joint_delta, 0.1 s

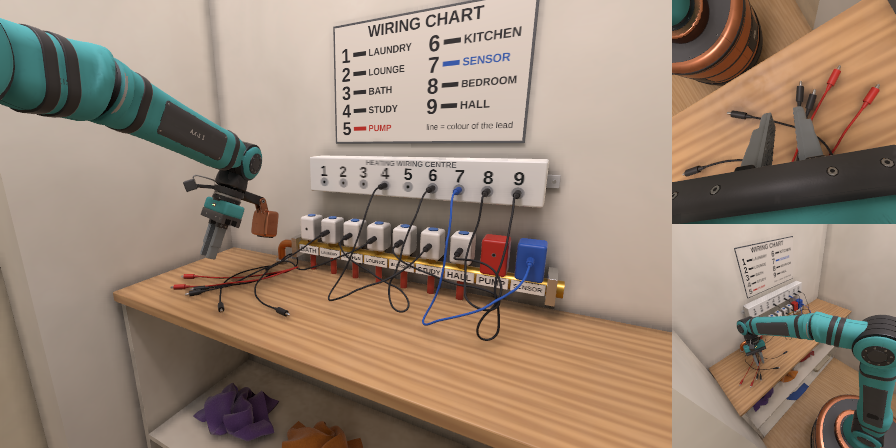R joints -8 12 97 14 92 30, 675 144 105, -38 18 -91, 41 91 1, 22. Camera 80 -456 366, 88 41 -25, 42 -91 -2

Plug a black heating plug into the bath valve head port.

R508508524560458614500
